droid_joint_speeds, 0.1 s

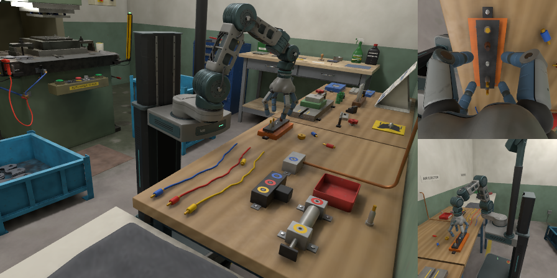R joints 10 -85 15 108 0 57 108, 314 322 95, 0 0 -100, 85 -53 0, 83, tips 0 -51 157, 51 0 157, 0 51 157, -51 0 157. Torso joints 577. Base. Camera 1023 -812 492, -66 65 -39, 68 73 5

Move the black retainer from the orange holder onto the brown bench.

[0.01, -0.03, 0.22, 0.16, 0.01, -0.38, 0.01, 0.48, 0.000, 0.000, 0.000, 0.000, 0.000, 0.000, 0.000, 0.000, 0.000, 0.000, 0.000, 0.000, 0.000, 0.000, 0.000, 0.00]
